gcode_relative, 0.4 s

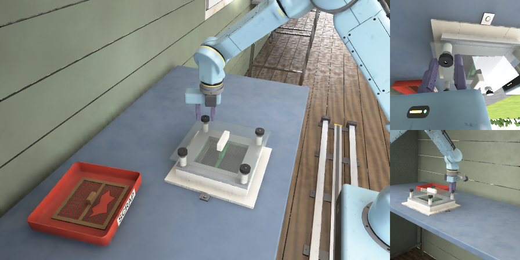R 579 -164 100, -1 0 -100, -95 -30 1, 32. Base. Camera 337 546 585, 31 -75 -58, -92 -38 0

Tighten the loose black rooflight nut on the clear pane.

G91 G1 X3.8 Y0.2 Z0.0 A0.0 B-0.1 C3.3 S0.0
